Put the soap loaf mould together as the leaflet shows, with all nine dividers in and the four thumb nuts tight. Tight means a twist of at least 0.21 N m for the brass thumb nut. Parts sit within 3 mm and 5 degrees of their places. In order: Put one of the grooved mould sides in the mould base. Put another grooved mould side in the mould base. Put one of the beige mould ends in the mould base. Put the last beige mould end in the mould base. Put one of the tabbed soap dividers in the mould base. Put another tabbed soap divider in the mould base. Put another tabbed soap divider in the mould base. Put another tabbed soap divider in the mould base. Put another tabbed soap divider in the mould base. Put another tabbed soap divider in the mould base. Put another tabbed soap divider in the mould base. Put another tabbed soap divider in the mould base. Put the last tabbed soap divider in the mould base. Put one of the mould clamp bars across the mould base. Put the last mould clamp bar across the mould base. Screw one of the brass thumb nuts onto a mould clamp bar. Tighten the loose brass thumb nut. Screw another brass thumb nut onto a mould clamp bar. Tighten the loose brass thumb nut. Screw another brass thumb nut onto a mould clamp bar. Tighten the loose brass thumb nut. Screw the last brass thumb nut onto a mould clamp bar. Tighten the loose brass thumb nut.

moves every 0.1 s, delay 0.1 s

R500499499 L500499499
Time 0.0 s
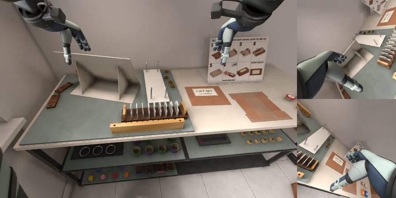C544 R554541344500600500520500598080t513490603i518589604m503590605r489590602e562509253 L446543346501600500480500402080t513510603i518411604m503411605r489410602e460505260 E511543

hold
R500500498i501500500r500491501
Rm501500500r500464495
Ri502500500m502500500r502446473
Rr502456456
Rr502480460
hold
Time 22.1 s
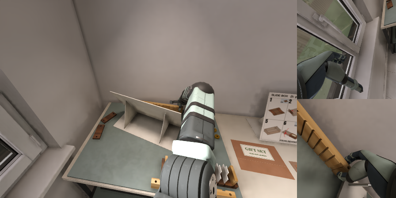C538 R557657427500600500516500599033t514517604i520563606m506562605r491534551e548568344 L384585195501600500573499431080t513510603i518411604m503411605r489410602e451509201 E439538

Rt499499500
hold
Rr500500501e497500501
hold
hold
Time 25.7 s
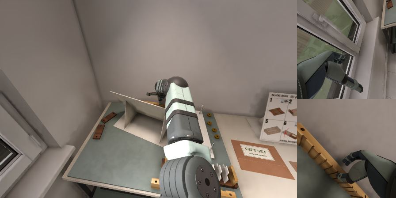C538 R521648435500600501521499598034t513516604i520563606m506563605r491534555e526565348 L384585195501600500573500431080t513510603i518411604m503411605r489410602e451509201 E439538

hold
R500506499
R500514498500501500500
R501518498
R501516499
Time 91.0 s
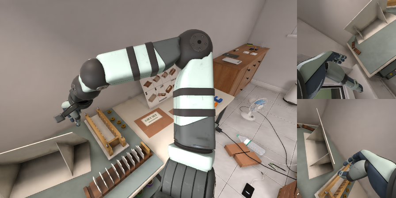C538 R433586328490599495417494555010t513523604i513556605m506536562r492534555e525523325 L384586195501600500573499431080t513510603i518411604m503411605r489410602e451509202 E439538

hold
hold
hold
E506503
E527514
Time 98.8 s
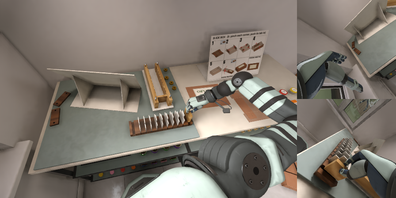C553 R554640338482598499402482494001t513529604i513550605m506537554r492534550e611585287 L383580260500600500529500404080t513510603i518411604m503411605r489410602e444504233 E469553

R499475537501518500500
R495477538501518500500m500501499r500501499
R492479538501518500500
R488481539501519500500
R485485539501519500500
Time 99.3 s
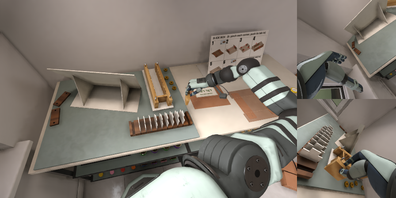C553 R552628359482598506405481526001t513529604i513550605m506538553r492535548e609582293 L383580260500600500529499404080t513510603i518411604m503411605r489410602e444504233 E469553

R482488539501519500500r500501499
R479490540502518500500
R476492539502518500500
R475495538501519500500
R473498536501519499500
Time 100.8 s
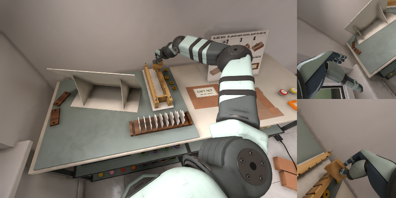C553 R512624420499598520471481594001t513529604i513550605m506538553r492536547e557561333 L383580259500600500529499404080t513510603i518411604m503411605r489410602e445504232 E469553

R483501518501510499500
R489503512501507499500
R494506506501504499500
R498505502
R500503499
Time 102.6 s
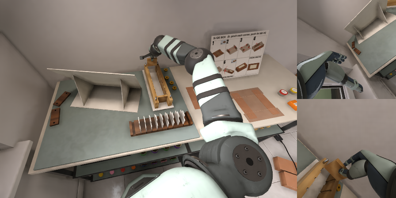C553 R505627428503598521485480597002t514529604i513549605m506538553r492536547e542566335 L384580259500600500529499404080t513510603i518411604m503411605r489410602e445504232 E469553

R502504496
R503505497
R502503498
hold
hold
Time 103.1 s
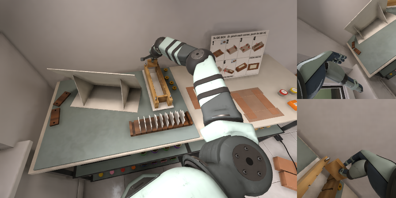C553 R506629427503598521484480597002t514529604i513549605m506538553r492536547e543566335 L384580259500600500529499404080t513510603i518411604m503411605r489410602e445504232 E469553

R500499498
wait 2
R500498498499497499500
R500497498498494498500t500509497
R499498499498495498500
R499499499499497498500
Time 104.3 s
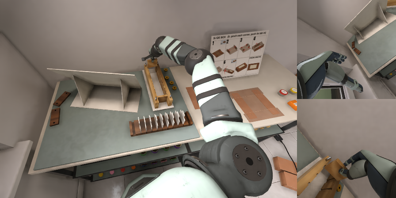C553 R505629427504598518477483596002t513529604i513549605m506538553r492536547e542566335 L384580259500600500529499404080t513510603i518411604m503411605r489410602e445504232 E469553

R500499498
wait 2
R500499498500501500500
R501500498500502501500
R500501498500502501500
R500502498
R499502498
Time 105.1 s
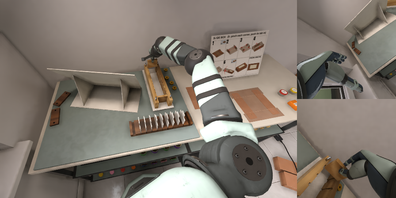C553 R505630427504598518479483596002t513529604i513549605m506538553r492536547e541567335 L384580259500600500529499404080t513510603i518411604m503411605r489410602e445504232 E469553

R499502498
R499501498
R500501498
R500502498
R501503498
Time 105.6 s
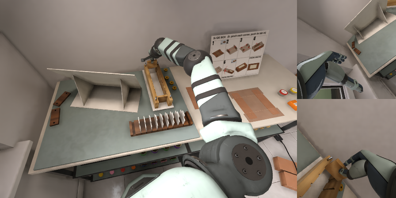C553 R505632427504598518479483596002t513529604i513549605m506538553r492536547e541568335 L384580259500600500529499404080t513510603i518411604m503411605r489410602e445504232 E469553

R501502498
hold
R500499498
hold
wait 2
R501506498500500501500
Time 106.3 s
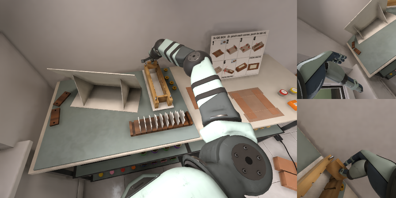C553 R505633427504598518479483596002t513529604i513549605m506538553r492536547e541568336 L384580259500600500529499404080t513510603i518411604m503411605r489410602e445504232 E469553

R501514499500500502500
R502518499499500502500
R502519499499500502500
R502518498499500502500t499508497
R502517498500500503500
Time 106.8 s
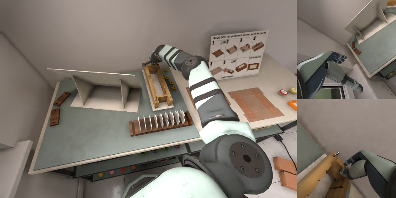C553 R506642427500599516480484597001t513529604i513549605m506538553r492536547e540574336 L384580259500600500529499404080t513510603i518411604m503411605r489410602e445504232 E469553

R501511498500500502500
R501506498
hold
hold
hold
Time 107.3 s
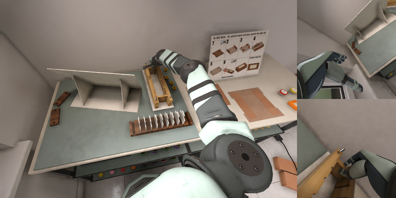C553 R506646427499599516480484597002t513529604i513549605m506538553r492536547e540577335 L384580259500600500529499404080t513510603i518411604m503411605r489410602e445503232 E469553

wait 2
Rt500504499i501495499
Rt499500500i500499500
Rt500499500i500501500
hold
Rt500499500i500501500
Rt500499500i500501500
Rt500496500i499504500
hold
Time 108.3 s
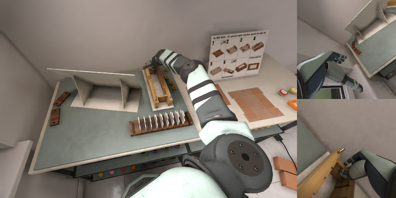C553 R506646427499599516480484597007t513526604i513553606m506538553r492536547e540577336 L384580259500600500529499404080t513510603i518411604m503411605r489410602e445504232 E469553

Ri500503500m500500502r500499503
Rm500500504r500498505
Rm500498505r500498506
Rm499499506r500499505
Rm499501503
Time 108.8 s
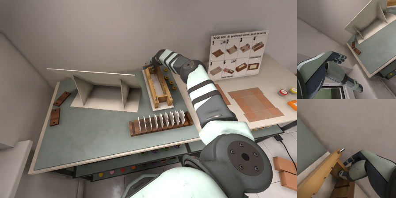C553 R506646427499599516480484597009t513524604i513555606m506536558r492533553e540577336 L384580259500600500529499404080t513510603i518411604m503411605r489410602e445504232 E469553

Rt500499500m500501503r500500502
Rm500500502
Rm500500502r500500501
R500494498
R500486498m500500501
R501482498
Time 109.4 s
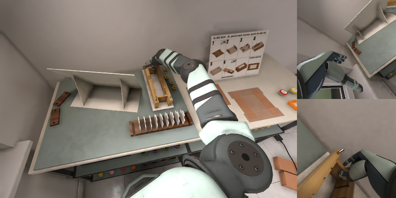C553 R506642427499599517480484597010t512523604i513556606m505537562r492533555e541575336 L384580259500600500529499404080t513510603i518411604m503411605r489410602e445504232 E469553

R501482498
R500487498
R500493498
hold
hold
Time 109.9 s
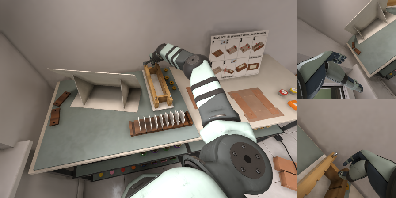C553 R506638427499599516480484597010t512523604i513556606m505537562r492533555e542572336 L384580259500600500529499404080t513510603i518411604m503411605r489410602e445504232 E469553

R504498490500504500500t500503500i500497499
R507497481499509500500i500496499
R511496471499514500500t501506499i501492498m500500498r500501498e522490499
R513496466499517501500t500501500i500499500m500500501r500501500
R514496463499519501500t500501500i499500500m500500501
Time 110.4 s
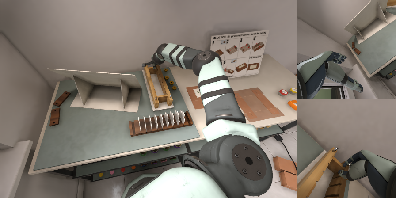C553 R510637417501599515498485599003t513527604i514550604m505537561r492534554e552567335 L384580259500600500529499404080t513510603i518411604m503411605r489410602e445503232 E469553

R513496464498519500500t500505499i500497499m500500499r500500499
R513496464498519500500t500499500i500502500m500500501r500499501
R514496464498519500500t500503500i500498500m500500499r500499500
R514496463498519500500t500497501i500503501m500500501r500500501
R514496463498519500500t500501500i500499500e493492500
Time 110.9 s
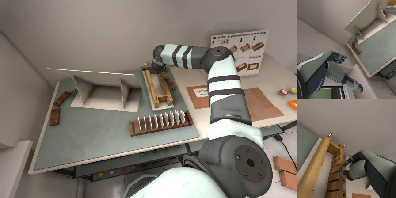C553 R518635399505599512531487594002t513529604i513550605m505537562r492534555e556563334 L384580259500600500529499404080t513510603i518411604m503411605r489410602e445504232 E469553

R515496463498519500500t500498501i500502501e489487500
R514496464498519500500e485481499
R514497464498519500500e480473497
R515496463499520500500t500499500e477468494
R516495463499520500500e478470493
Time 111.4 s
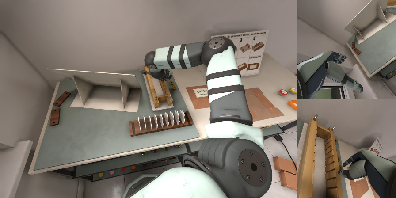C553 R525634380507599509561489579005t513527605i513552606m505537562r492534555e549552332 L383580259500600500529499404080t513510603i518411604m503411605r489410602e445504232 E469553

R516495463498520500500e481475492
R516496463498520501500e484478492
R516496463498520500500e487483493
R515496464499520500500e488483493
R515496464499519501500e489482491
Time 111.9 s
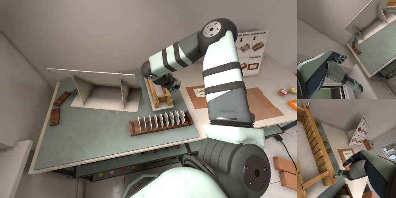C553 R533632362508600505584491553006t513526605i513552606m505537562r492534555e543540328 L383580259500600500529500404080t513510603i518411604m503411605r489410602e445504232 E469553

R515496464499519501500e491482490
R514496464499519501500e492483490
R514496464499519500500e493484490
R515496464499519500500e494484489
R514499465499518501500e495485490
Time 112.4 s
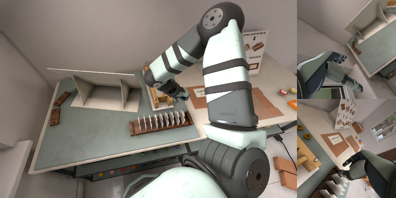C553 R541630343507600502597493522006t513526605i513552606m505537562r492534555e540531323 L383580260500600500529499404080t513510603i518411604m503411605r489410602e445504232 E469553

R513502468499516501500e495489492
R510510477499511501500e495500499
R505516487e495509506
R502512495
hold
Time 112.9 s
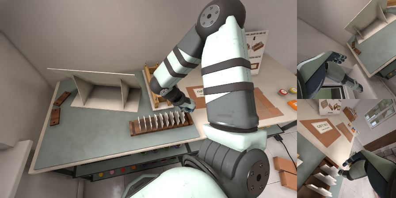C553 R545635333506600500600494506006t513526605i513552606m505537562r492534555e537531323 L383580260500600500529499404080t513510603i518411604m503411605r489410602e445504233 E469553

R501500499
hold
hold
hold
hold
hold
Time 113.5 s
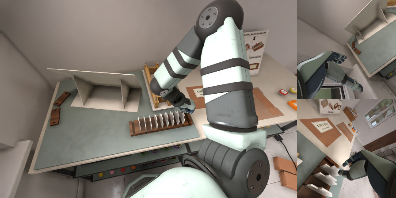C553 R545635333506600500600494506006t513526605i513552606m505537562r492534555e538531323 L383580260500600500529500404080t513510603i518411604m503411605r489410602e445504233 E469553

hold
hold
R500500500
hold
hold
hold
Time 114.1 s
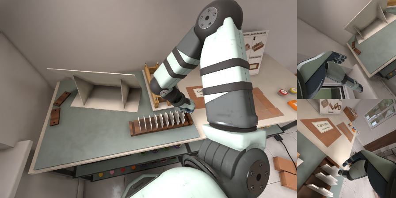C553 R545635334506600500600494506006t513526605i513552606m505537562r492534555e538531323 L383580260500600500529500404080t513510603i518411604m503411605r489410602e445504233 E469553

R501505501501500499500
R501511502502499499500
R501513502
R500513501
R500509500
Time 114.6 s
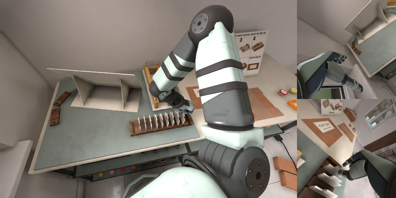C553 R545640335507600502600493507006t513526605i513552606m505537562r492534555e535535325 L383580260500600500529499404080t513510603i518411604m503411605r489410602e445504233 E469553

R500505499
hold
hold
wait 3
Rt500504500i500496500
Rt500506500i500494500
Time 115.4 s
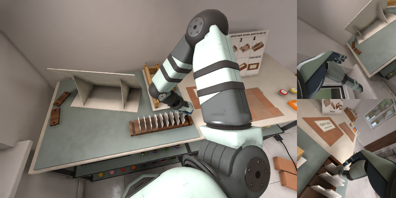C553 R545642335507600502600493507005t513527605i513552606m505537562r492534555e534536326 L383580260500600500529500404080t513510603i518411604m503411605r489410602e445504233 E469553

Ri500494500
Rt500506500i501494500
Rt500505500i501494499
Rt500502499i501497499
Rt500506498i501493498m500500499r500500499
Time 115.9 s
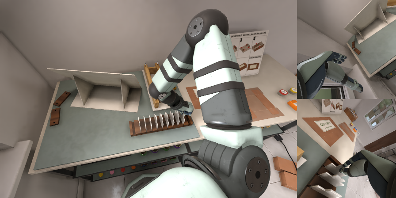C553 R545642335507600502600493507000t513533605i514545606m505537562r492534555e534536326 L383580260500600500529500404080t513510603i518411604m503411605r489410602e445504233 E469553

Rt501510496i502490496m500500497r500500497
hold
Rt501511496i501489496m500500497
Rm500500497r500500498
Rt501510497r500500498
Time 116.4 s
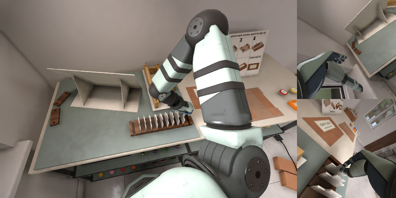C553 R545642335507600502600493507000t512534604i514544606m505537558r492534552e534536326 L383580260500600500529500404080t513510603i518411604m503411605r489410602e445504233 E469553

Rm500500497r500500498
R501493500
R501481501i502490496m500500497r500500498
R502475505500495500500
R504476513500488500500
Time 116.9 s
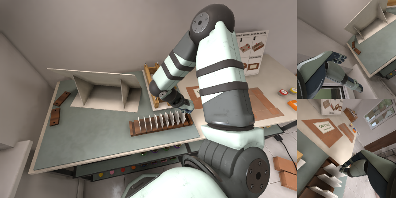C553 R545635337506600502599493512000t512534605i514544606m505537554r492534549e537531323 L383580260500600500529500404080t513510603i518411604m503411605r489410602e445504232 E469553

R505479519500484500500t502510496m500501498r500501498
R505480522500482500500
R505481523499482500500
R505481523499481500500e518489490
R504481522500481500500r500501499
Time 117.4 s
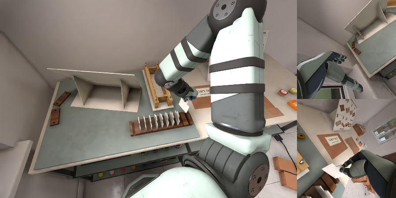C553 R548625347506600502591493540000t513534604i514544606m505538552r492535547e544523317 L383580260501600500529499404080t513510603i518411604m503411605r489410602e445504232 E469553

R503480523500482500500
R502480523500482500500
R501481523500481500500
R500482523500481500500
R499482523500482499500
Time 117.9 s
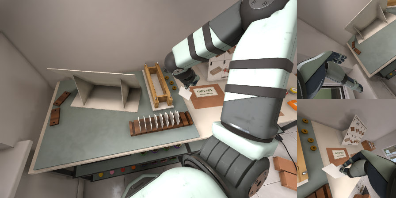C553 R548615360506600503573493568000t513534604i514544606m505538552r492536546e554518311 L383580260500600500529500404080t513510603i518411604m503411605r489410602e445504233 E469553

R496482524500482499500
R492483525500481500500
R487487523500481500500
R479492520500481499500
R473499513500482499500
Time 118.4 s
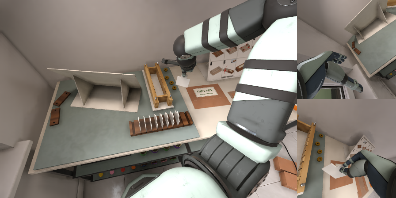C553 R542608373506600505546493589000t513534604i514544606m505538552r492536546e558517308 L383580260500600500529500404080t513510603i518411604m503411605r489410602e445504233 E469553

R470507504500482500500
R469512498501482500500
R470514494501482500500e496507510
R470514494500482500500e496508510
R471514494500482500500e495508510
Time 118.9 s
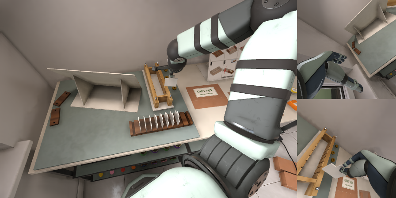C553 R525615373506600507511493599000t513534604i514544606m505538552r492536546e556520312 L383580260500600500529500404080t513510603i518411604m503411605r489410602e445504233 E469553

R474513495500484499500e494508509
R479511496500487499500e495507508
R485510497500490500500t503510497e496506507
R492509497e497505506
R497507498500498501500
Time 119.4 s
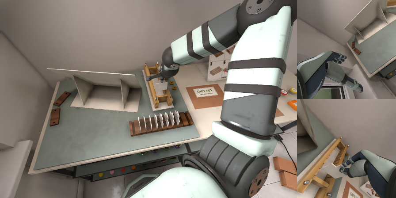C553 R517621371505600507493493600000t513534605i514544606m505538552r492536546e554523316 L383580260500600500529500404080t513510603i518411604m503411605r489410602e445504233 E469553

hold
R500500499
hold
hold
hold
R501499499
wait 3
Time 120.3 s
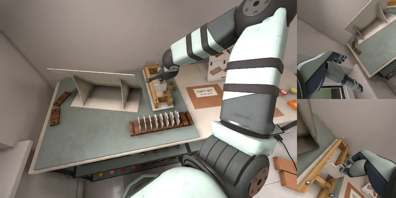C553 R516622371505600507493493599000t513534605i514544606m505538552r492536546e554524317 L383580260500600500529500404080t513510603i518411604m503411605r489410602e445504232 E469553

R501501499503499499500
R502504500505498497500
R502505499504499498500
R501504499503500499500
hold
